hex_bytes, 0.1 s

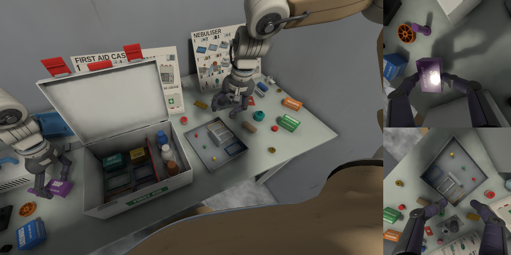R 138 392 369, 0 100 0, -95 0 31, 46, tips 0 -7 145, 0 56 147. L -436 518 174, -4 98 -20, 18 20 96, 40, tips 0 -4 140, 0 -61 146. Base. Camera 566, 0 80 61, 100 0 0

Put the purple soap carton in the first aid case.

8037FD7FE800800800A358008008008008008007FE7C26DD7F97F37A9CD08007EF7F380080C80B800800800
